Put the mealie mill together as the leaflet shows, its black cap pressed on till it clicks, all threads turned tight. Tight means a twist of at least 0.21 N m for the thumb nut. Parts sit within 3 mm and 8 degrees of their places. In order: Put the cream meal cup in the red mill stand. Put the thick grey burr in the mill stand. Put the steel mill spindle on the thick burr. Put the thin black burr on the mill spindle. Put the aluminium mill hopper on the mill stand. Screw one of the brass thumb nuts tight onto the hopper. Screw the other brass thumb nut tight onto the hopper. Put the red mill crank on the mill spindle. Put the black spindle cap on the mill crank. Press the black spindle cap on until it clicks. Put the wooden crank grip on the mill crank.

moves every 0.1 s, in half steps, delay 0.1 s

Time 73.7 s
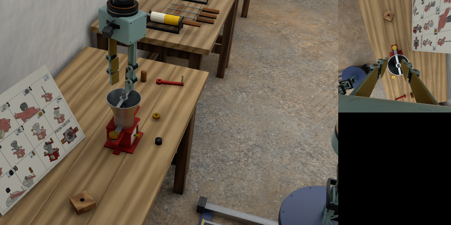C538 R474695543499600499420499560051e576555554

R554510592502492496500
R553526591502492496503
R551544586502494496503
R547558580502494496500
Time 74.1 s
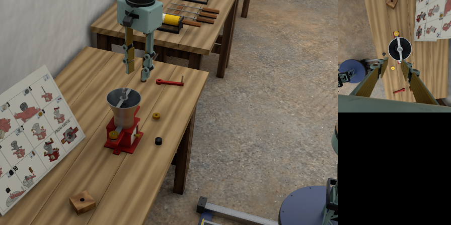C538 R485698562499600499417500556051e582546565

R544570573504494497500
R540578567503494499500
R538582562503494499500
R536584558501496498500
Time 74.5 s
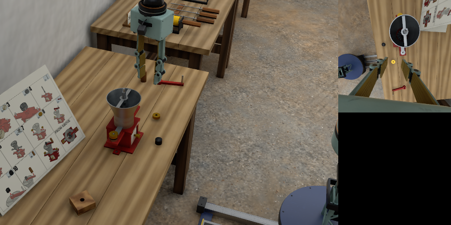C538 R494713577499600499415500552054e581547574

R530590551501496498500
R526596542
R518602527502498501500
R508600515
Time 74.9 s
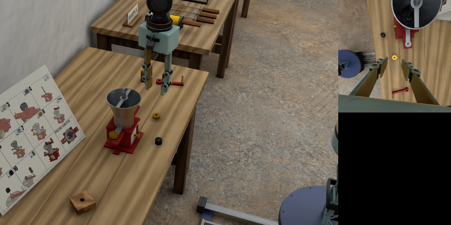C538 R501733587501600499413501550054e575555581

R504588504
R502570501
R500544500
R498526499
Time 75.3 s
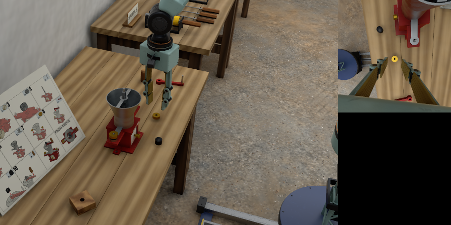C538 R502750588500600499413501549054e567566583

R501514498
R501510498
hold
hold
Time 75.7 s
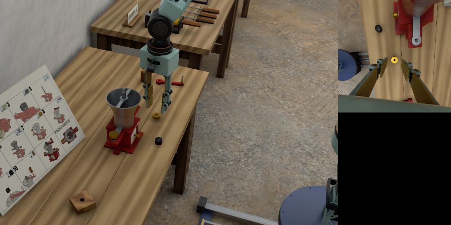C538 R501753588500600500413500549054e566569583

hold
R500512500
R499528502
R499540502
R500540500
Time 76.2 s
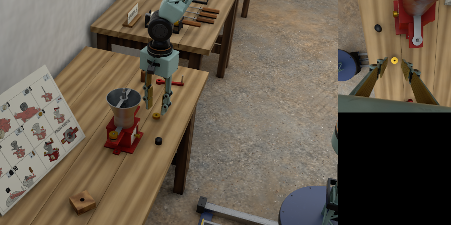C538 R501755588500600500413500549054e565571583

R502534501
R500526500
hold
R500504500
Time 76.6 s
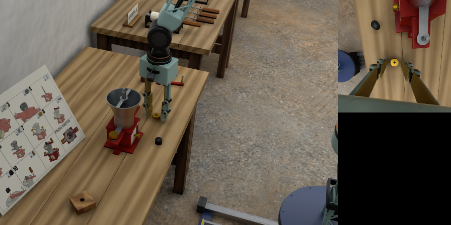C538 R502762588500600500413500549054e562577584

hold
R500500500500500500465
hold
hold
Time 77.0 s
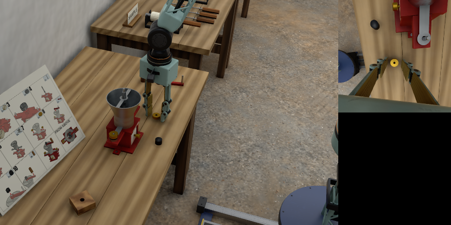C538 R501763588500600500413500549054e561577584

hold
hold
hold
hold
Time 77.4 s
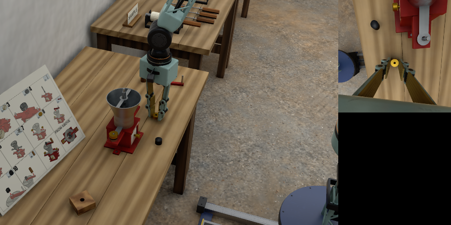C538 R501763588500600500413500549029e561577583

hold
R500478500
R496454498500498500500
R487426491500496500500
R474414485501492498500
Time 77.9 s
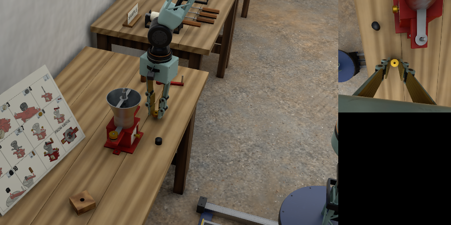C538 R501759588499600500413500549029e563574583

R461410476501488498500
R450416470501486498500
R441428466501484498500
R436440463500482500500
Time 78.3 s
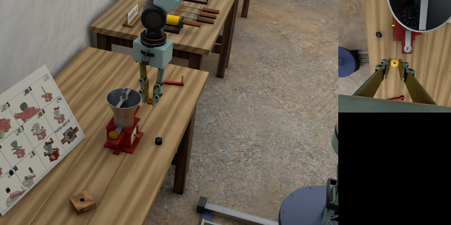C538 R494741584500600500409500542029e568565579

R441464466499482502500
R450486470499486502500
R469506482499492502500
R485512490499496502500
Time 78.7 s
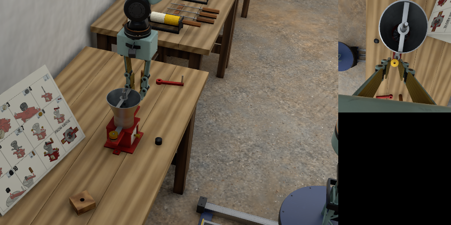C538 R482732577501600501405501531029e567566574

R495512497
R500510500
hold
hold
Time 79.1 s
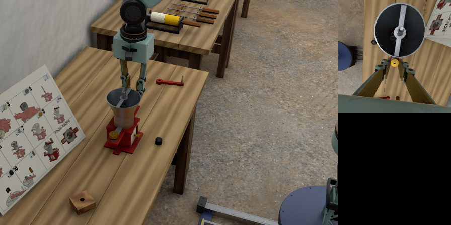C538 R480734576500600500404500529029e566569574

hold
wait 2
R500504500
R500510500
R500512500
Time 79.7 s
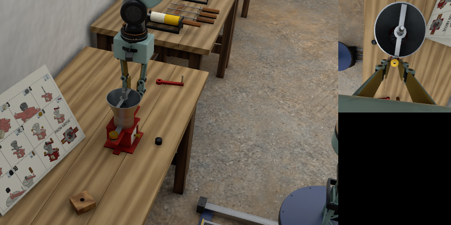C538 R480734576500600500404500529029e565569574

R500512500
R500510500
R498512499
R500510500
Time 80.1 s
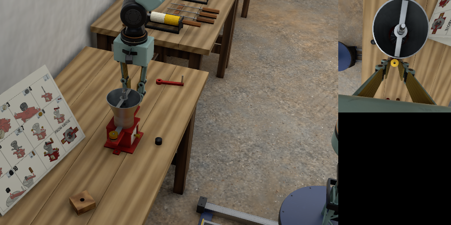C538 R480737576500600500404500529029e564571574

R500510500
hold
R500500500
hold
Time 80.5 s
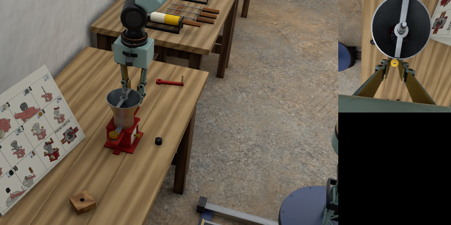C538 R480739576500600500404500529029e564572574

hold
hold
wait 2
R498500499500500500510
R498500499500500500505
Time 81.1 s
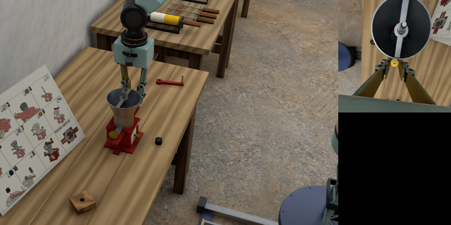C538 R480739576500600500404500529029e564571574

hold
hold
R503500499
R509502500
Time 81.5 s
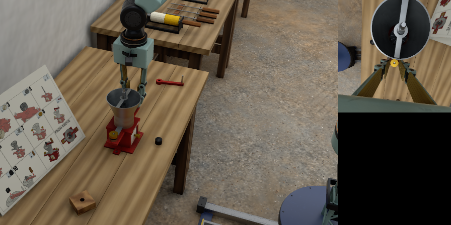C538 R480739576500600500404500529034e564572574

R514504503
R516504517
R513504531
R498502530
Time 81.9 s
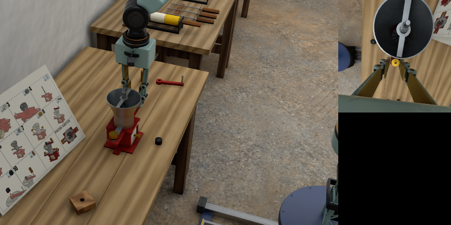C538 R481739577499600500404499529036e565570575

R479502510
R469502469
R475502438
R493500447
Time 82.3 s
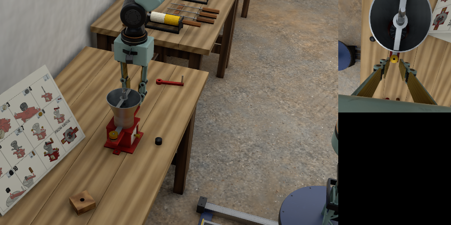C538 R479739578501600499404501529038e563573576

R516498481
R529498532
R523500561
R506500555
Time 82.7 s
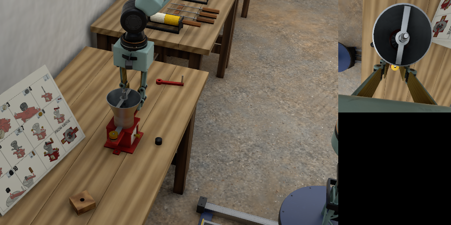C538 R480739574499600501404499529037e564571572

R484498519
R469500469
R475500438
R493500447
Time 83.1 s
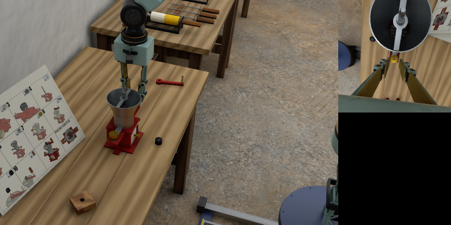C538 R479739578501600499404501529038e563573576

R514500480
R529500532
R523500561
R506500555
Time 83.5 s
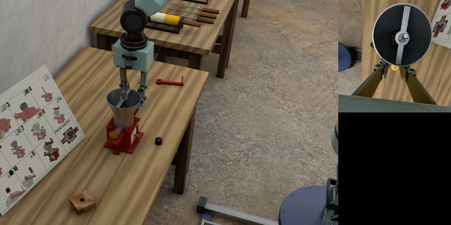C538 R480739574500600501404499529037e564571572

R482500518
R469500469
R474500440
R494500445
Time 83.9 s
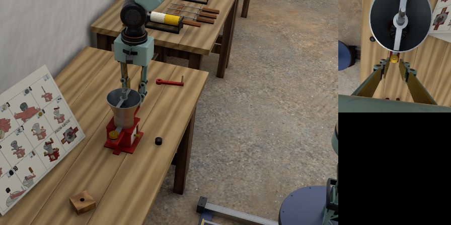C538 R479739578501600499404501529038e563573576

R514500480
R529500532
R525500562
R506500555
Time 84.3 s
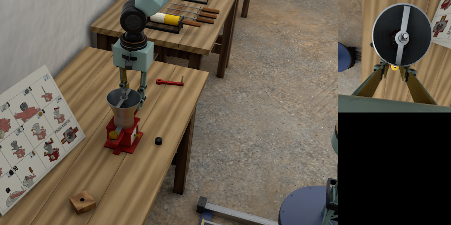C538 R480739574500600501404499529037e564571572

R482498518
R469500469
R475500438
R494500445
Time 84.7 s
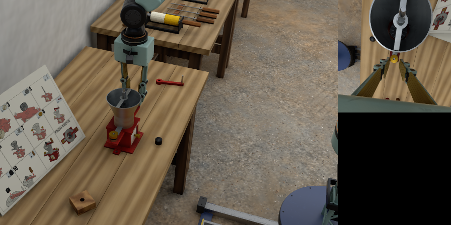C538 R479739578501600499404501529037e563573576

R514500480
R529498532
R525500562
R506500555
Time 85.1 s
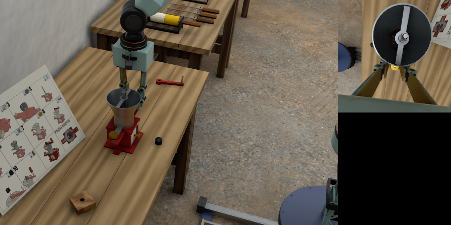C538 R480739574500600501404499529037e564571572

R482500518
R469500469
R475500438
R493500447
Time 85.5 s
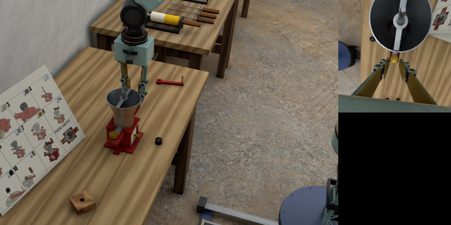C538 R479739578501600499404501529037e563573576

R516498481
R529498532
R524500559
R503500548
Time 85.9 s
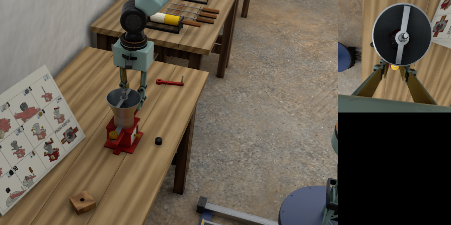C538 R480739574500600501404499529036e564571572

R482500518
R479500501
hold
hold
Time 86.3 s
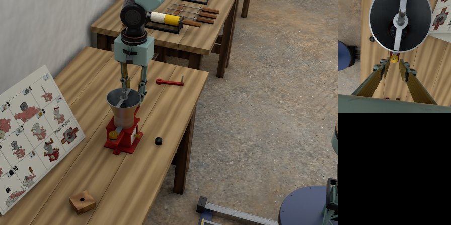C538 R480739580501600500404501529037e563572577

R491500496
R484500470
R479500445
R492500449
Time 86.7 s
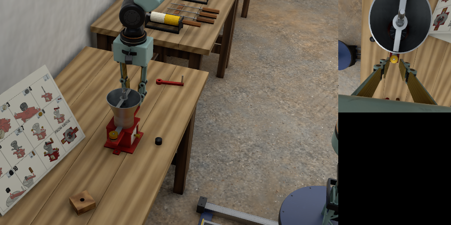C538 R479739578501600500404502529037e563573575

R513500479
R529500528
R526500560
R507500557
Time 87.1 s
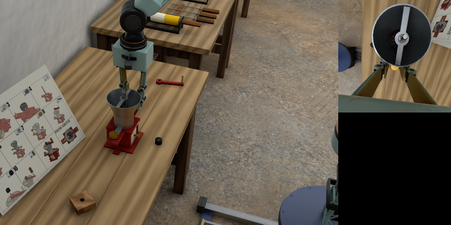C538 R480739573500600501404500529037e564571572

R484500523
R471500474
R473500437
R489500441
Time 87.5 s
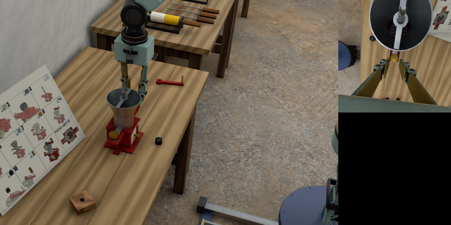C538 R480739579501600499404501529038e563573576

R512500472
R528500525
R526498560
R507500557
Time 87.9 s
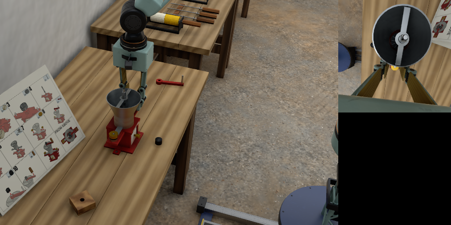C538 R480739573500600501404499529037e564571572

R487500527
R471502474
R474502440
R490500439
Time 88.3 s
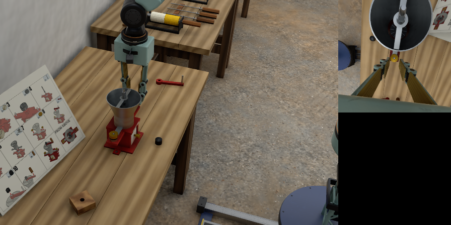C538 R480739579501600499404501529037e563573576

R511500470
R528500525
R525500562
R509502558
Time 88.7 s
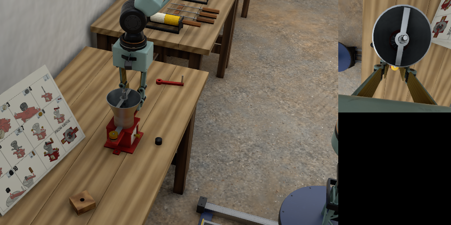C538 R480739573500600501404500529036e564571572

R485500526
R469502473
R474500440
R491500442
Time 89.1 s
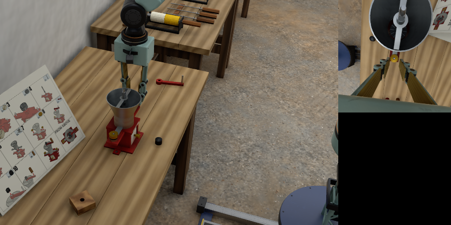C538 R480739579501600499404501529037e563573576

R512500472
R528500525
R525498557
R510500538
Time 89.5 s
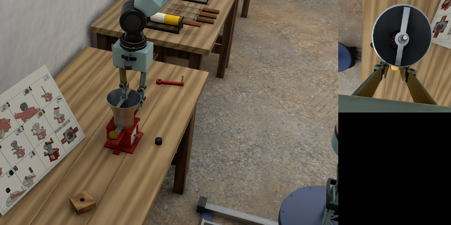C538 R480739573500600501404500529036e564572572

R492500498498502499484
R486500479
hold
hold
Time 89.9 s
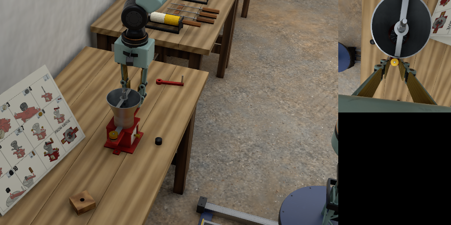C538 R480739576500600499404500529034e564572574

hold
hold
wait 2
R497500501500514500500
R497500501500528500500
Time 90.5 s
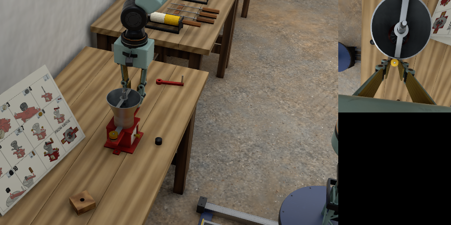C538 R480739576500600500405500530029e564572574

R498500499500536500500
R498500499499538502500
R498500499501538503500
R499500502500536500500
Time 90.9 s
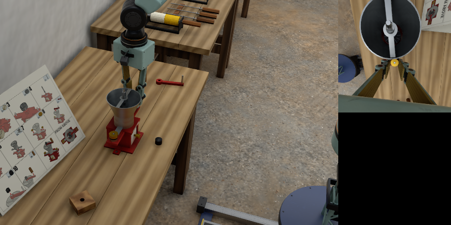C538 R480739576500600500415500553030e564572574

R497500501500524500500
hold
hold
R500500500500500500500
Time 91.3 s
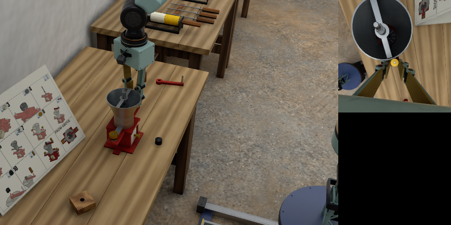C538 R480739576500600500423500564029e564572574

hold
hold
hold
R500500500500500500513
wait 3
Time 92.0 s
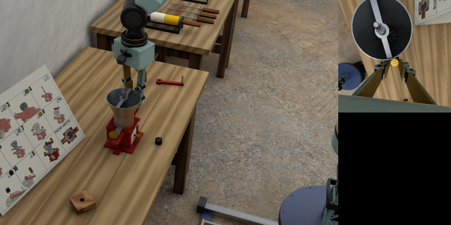C538 R480739576500600500423500564039e564572574

R500498500
R500480500
R498454499500500500505
R498422499
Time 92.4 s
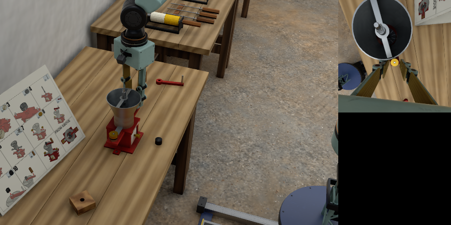C538 R480738576500600500423500564042e564571574

R501402503500498500507
R509408522500482500500
R520430544501464498500
R528476565501448498500
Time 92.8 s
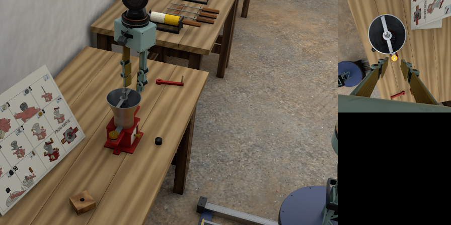C538 R480720577499600500420499560049e572560575

R533518577499436497500
R535544582499432497500
R535550582501432498497
R536544581502432501500
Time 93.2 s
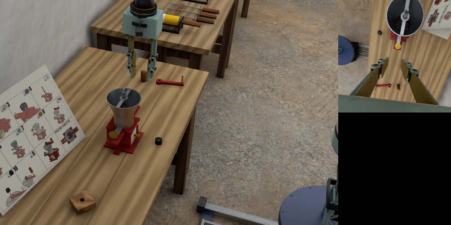C538 R487720592500600499402500520049e574557584

R536544581502432501500
R535546582501434498500
R533546581501434498500
R534546580503432499500
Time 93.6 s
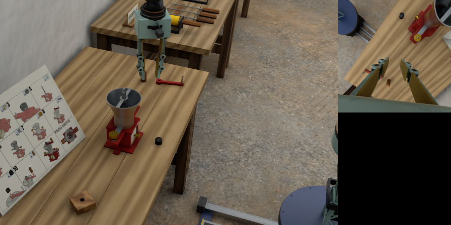C538 R495730609500600499404499471046e574559595

R536546581502432501497
R536544581502432501500
R535544582502432501500
R536544581503434499500
